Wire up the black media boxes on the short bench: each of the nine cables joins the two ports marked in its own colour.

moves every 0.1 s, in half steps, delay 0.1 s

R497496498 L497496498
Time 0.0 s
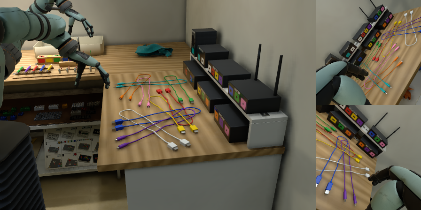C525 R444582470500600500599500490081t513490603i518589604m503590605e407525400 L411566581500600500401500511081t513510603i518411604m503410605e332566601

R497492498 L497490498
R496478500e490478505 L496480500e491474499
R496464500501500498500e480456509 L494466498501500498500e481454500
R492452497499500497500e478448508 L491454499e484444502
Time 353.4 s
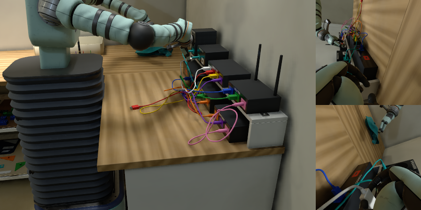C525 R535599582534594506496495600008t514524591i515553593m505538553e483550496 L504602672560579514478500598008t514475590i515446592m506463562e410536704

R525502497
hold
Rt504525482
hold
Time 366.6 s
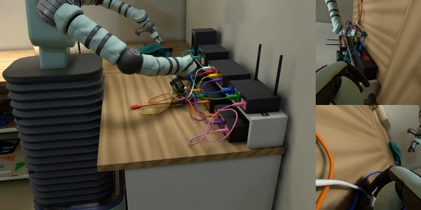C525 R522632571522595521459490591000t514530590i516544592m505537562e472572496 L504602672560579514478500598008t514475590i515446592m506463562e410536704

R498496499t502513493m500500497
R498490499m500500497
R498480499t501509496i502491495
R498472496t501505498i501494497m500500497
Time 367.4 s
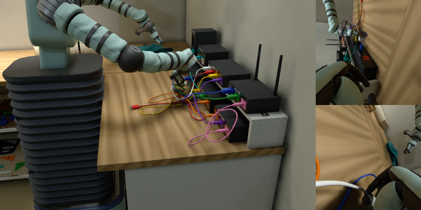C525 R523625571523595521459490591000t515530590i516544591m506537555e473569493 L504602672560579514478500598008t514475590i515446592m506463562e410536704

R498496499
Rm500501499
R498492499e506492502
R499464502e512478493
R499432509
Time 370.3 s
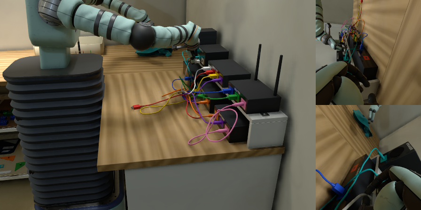C525 R538602581518598508507491599000t514530590i516543592m506538552e483551499 L504602672560579514478500598008t514475590i515446592m506463562e410536704

R499498497
R502498497498500499500
R505496496497500501500
R504496498
R501496498
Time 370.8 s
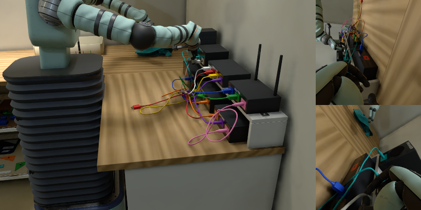C525 R539602581518598506507492599000t514530590i516543592m506538552e483551500 L504602672560579514478500598008t514475590i515446592m506463562e410536704

R503496499
R506496499
R507496500i501493496
R512496500t501509496i502492495
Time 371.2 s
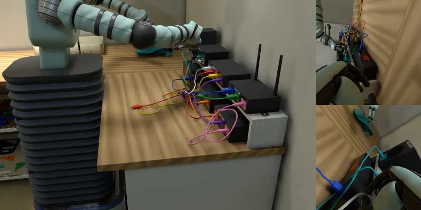C525 R539602581518598506507492599000t515530590i516543592m506538552e483551501 L504602672560579514478500598008t514475590i515446592m506463562e410536704

R514498500t501511495i501491494
R514496500t500512494i501489493
R516496498t501514493i503489492
Rt501515492i503487491
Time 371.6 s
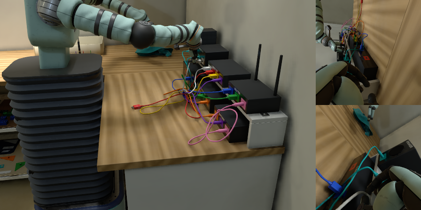C525 R540602582518598506507492599000t516530590i516543591m506538552e484551504 L503602672560579514478500598008t514475590i515446592m506463562e410536704

hold
Ri503488492
R511494490
R506494487
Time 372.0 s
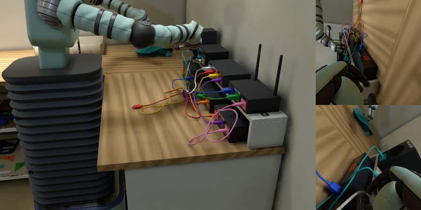C525 R540602583518598506507492599000t517530590i516543591m506538552e484552504 L503602672560579514478500598008t514475590i515446592m506463562e410536704

R498496484499500497500
R494496487500488493500
R488496492500478488500
R488494497499482490500
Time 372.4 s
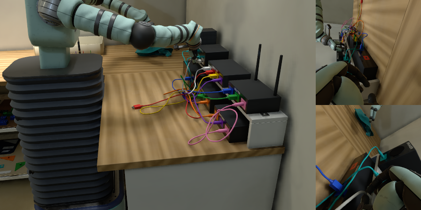C525 R540602581521598507503492600000t516531590i516543591m506538552e483552501 L504602672560579514478500598008t514475590i515446592m506463562e410536704

R491494499t500512494i502489493
Rt500508496i502493496
Rt499506497i501494497
Rt500506497
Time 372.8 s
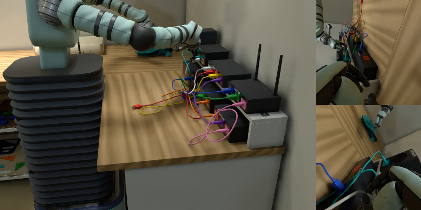C525 R538601581525597508495493600000t516531590i516543591m506538552e483552500 L504602672560579514478500598008t514475590i515446592m506463562e410536704

hold
hold
R498498499497502508500
R498498499495504516500
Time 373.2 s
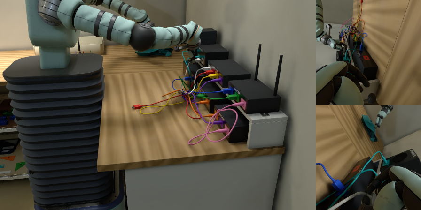C525 R539602581524597508495493600000t514530590i516543592m506538552e483552500 L504602672560579514478500598008t514475590i515446592m506463562e410536704

R500500500493506519500
R499500502493506519500
R500498500492504516500
R498498499495504511500
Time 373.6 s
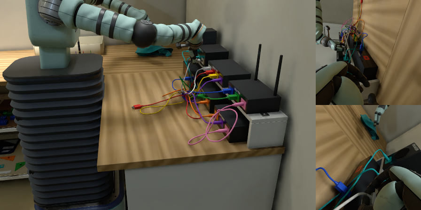C525 R538602581512599503499497600000t514530590i516543592m506538552e484550506 L504602672560579514478500598008t514475590i515446592m506463562e410536704

R498496499498502506500t501508497i501493496
Rt501507497i501494496
R497496498
hold
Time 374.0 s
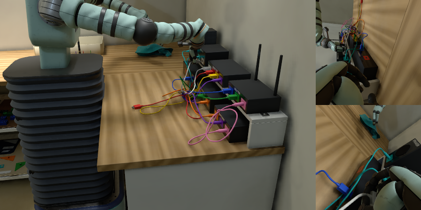C525 R538602581506600500500500600000t514530590i518543592m506538552e485549509 L504602672560579514478500598008t514475590i515446592m506463562e410536704

hold
R499498494500506500500
R498498492500512500500
hold
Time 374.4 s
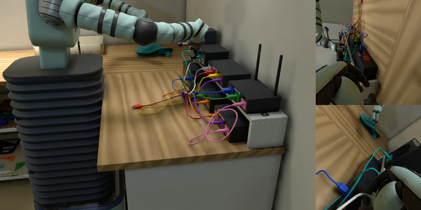C525 R538603581506600500502500600000t514530590i516543591m506538552e485549508 L504602672560579514478500598008t514475590i515446592m506463562e410536704

hold
hold
R500498496
R502498497
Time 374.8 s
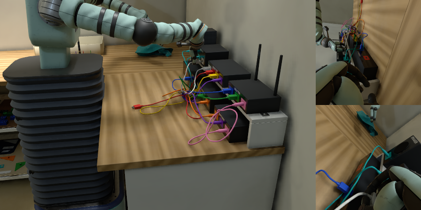C525 R538603580506600500506500600000t514530590i516543591m506538552e485549507 L504602672560579514478500598008t514475590i515446592m506463562e410536704

R502498497500502500500
R504496498
R506496499t501508496i501493496
R508496498t502509496i502492495
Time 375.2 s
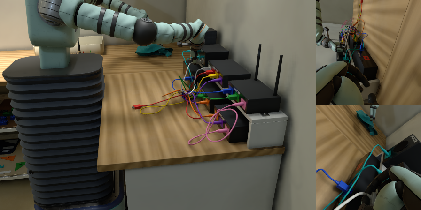C525 R539603580506600500506500600000t514530590i516543591m506538552e485549508 L504602672560579514478500598008t514475590i515446592m506463562e410536704

Rt501511495i501491494
Rt501512494i500490493
Rt501513493i502489493
Rt501514492i503488492
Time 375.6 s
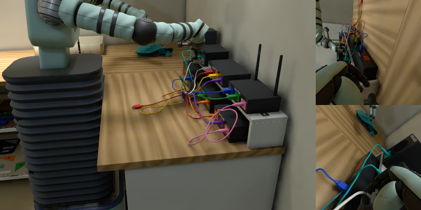C525 R540603580506600500506500600000t516530590i516543591m506538552e485549509 L504602672560579514478500598008t514475590i515446592m506463562e410536704

R501496498500498500500t501517490i503486490m500500501
R498496499500492500500t502520488i504484487
R496494500500488500500i504483487
R494494498500490500500
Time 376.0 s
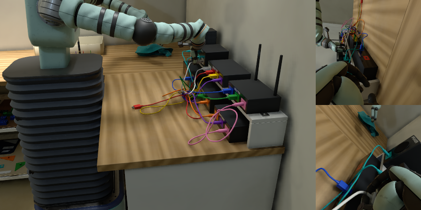C525 R539603580506600500502500600000t516531590i516542590m506538553e485550509 L504602672560579514478500598008t514475590i515446592m506463562e410536704

Rt502519488
R497496498t502518489i504485489
Rt502514492i503489491m500500499
Ri503488491
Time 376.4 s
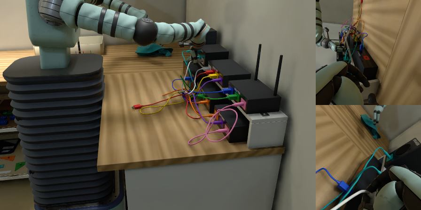C525 R539603580506600500499500600000t515533590i516540590m506538553e485550509 L504602672560579514478500598008t514475590i515446592m506463562e410536704

R483498494501498498500
R456500486504494493500
R431514477508486488500t502515492e482518424
R419540467510478485500t502516490i503486489
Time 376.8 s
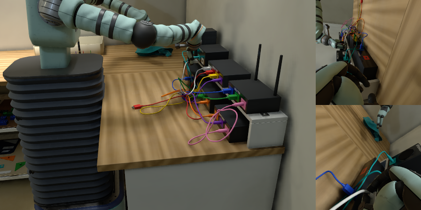C525 R533604579510599502496498600000t515533590i516540591m506538552e484551503 L504602672560579513478500598008t514475590i515446592m506463562e410536704

R428568463511474483500t503518488i504485487
R452592467510472485500t503519486i504483485
R476592475508478491500t503518488i504486488
R487576482505488496500t502514491i503489491
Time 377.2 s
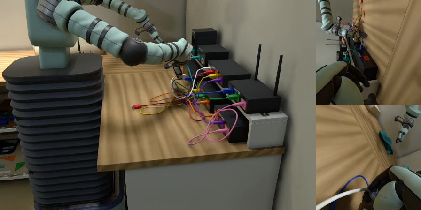C525 R521620572520597512476493597000t515533590i516540591m506538552e476562490 L504602672560579514478500598008t514475590i515446592m506463562e410536704

R492554490t501510495i502493495
R494536494t501511494i502490493
R496518495
R498506496t502513493i503489492
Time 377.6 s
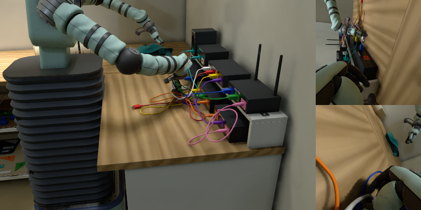C525 R520632570520597515473491596000t515534590i516541591m506538552e472570491 L504602672560579514478500598008t514475590i515446592m506463562e410536704

R499500497501500498500t501512493
hold
Rt502514491i503487490
Rt502512493i503489492m500500501
Rt500503497i500500497m500498503
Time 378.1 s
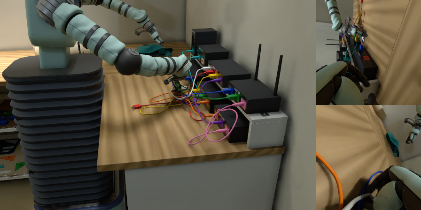C525 R520632570521597515473491596000t515534590i516541591m506538552e471571491 L504602672560579514478500598008t514475590i515446592m506463562e410536704

Rt499492500i498512500m500499507
Rt499488501i498516501
R498496499t499488503m500500504
Rt500490503m499500505
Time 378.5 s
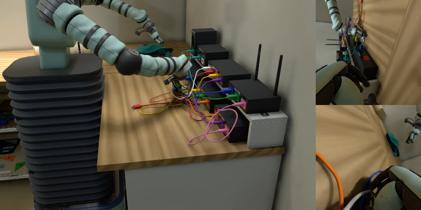C525 R520632570521597515473491596005t514528589i515553591m506537558e471571492 L504602672560579514478500598008t514475590i515446592m506463562e410536704

Rt501492501
Rt501493501
hold
hold
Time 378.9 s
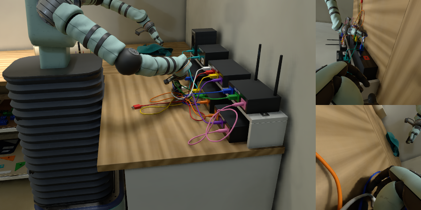C525 R520632570521597515473491596014t514521590i514557592m505536563e471571491 L504602672560579514478500598008t514475590i515446592m506463562e410536704

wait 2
R499494497
R499482497t501498501
R499464497504502483500t500500501
R498448496512504455500t500503500
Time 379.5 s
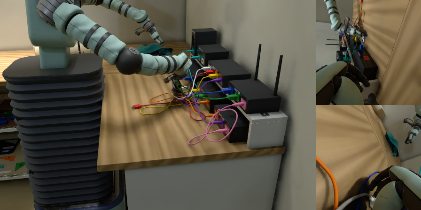C525 R520629570523596515473492596016t515518591i514557592m505536563e472570491 L504602672560579514478500598008t514475590i515446592m506463562e410536704

R492450497513504454500
R494470498507502474500
hold
hold
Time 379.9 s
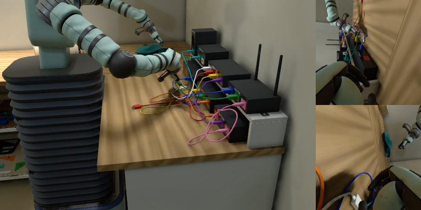C525 R521621570547586521473492596013t515521591i514557592m505536563e467570481 L504602672560579514478500598008t514475590i515446592m506463562e410536704

hold
hold
R505508508501484503500t500504499i500496500
R512520515502472504500t499503499i500496499m500500499
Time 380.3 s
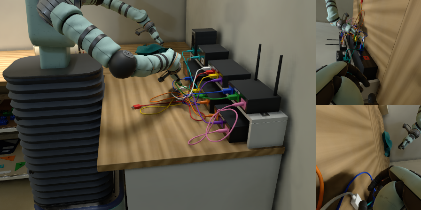C525 R521622570546586521471492595013t515521591i514557592m505536563e467570481 L504602672560579514478500598008t514475590i515446592m506463562e410536704

R512530515502474504500t499501500i500498500m501500500
R507536512501484503500t500500499i501498499
R501532506500492500500t500506497i501493497m500500498
R498522499t501500500i500499500m499500500
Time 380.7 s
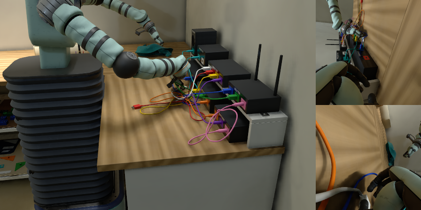C525 R523630574539587529456490589009t514524590i515554591m506536562e469573490 L504602672560579514478500598008t514475590i515446592m506463562e410536704

R498510496t501504499i501496499m500500499
Rt500499501i499503502m500500501
Rt500498501
Rt501497502i499503501
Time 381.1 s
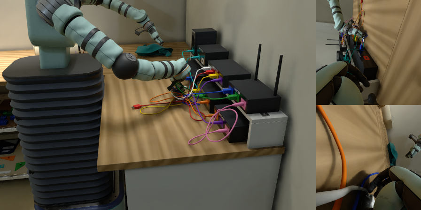C525 R523632574539587530456490589004t514527589i515552591m505536562e468575492 L504602672560579514478500598008t514475590i515446592m506463562e410536704

Rt501500502i500497500
Rt501502502i501495500
Rt501503501
Ri501495500
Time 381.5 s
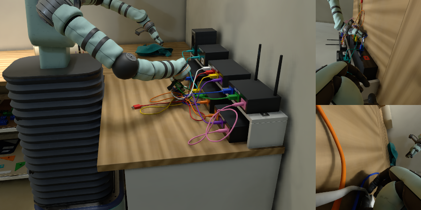C525 R523631574539587529456490589003t514528590i515550592m505536562e469575492 L504602672560579514478500598008t514475590i515446592m506463562e410536704

Rt500503501i500495500
Ri500495500
Rt500500501i500497500
Rt501504498i501495497m500500499
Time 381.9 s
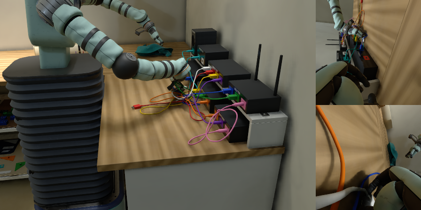C525 R523631574539587529456490589000t514530590i516546592m505536562e469575492 L504602672560579514478500598008t514475590i515446592m506463562e410536704

Rt502510495i502490494m500500498
Rt503514492i503487491m500500497
Rt502512493m500500497
R498496496i502488493m500500497
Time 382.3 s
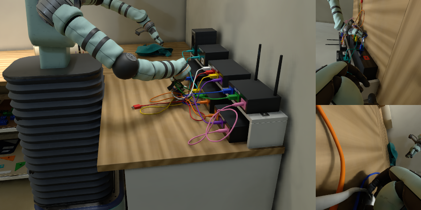C525 R523632574539587530456490589000t514532589i516544590m505536560e469575492 L504602672560579514478500598008t514475590i515446592m506463562e410536704

R498490496m500500497
R497482498t502510495i502490494
R497474498t501506498i501493497m500500497e508484491
R498468499t501505498i501495497e512482489
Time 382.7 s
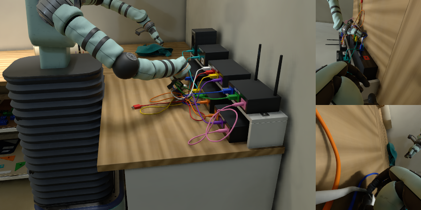C525 R523630574539587529456490589000t514532589i516544591m505536556e469574491 L504602672560579514478500598008t514475590i515446592m506463562e410536704

R498466499i501494497m500500498e510484492
R498478499m500501498
hold
hold
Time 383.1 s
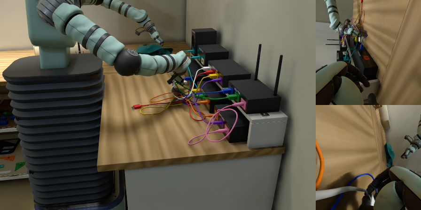C525 R523624574539587529456490589000t514531590i516544591m505537553e471571489 L504602672560579514478500598008t514475590i515446592m506463562e410536704

hold
R485470505500498500500
R473444516500496500500
R466436542500486500500t501507497i501493496
R462436566502478501500t501506498i501494497
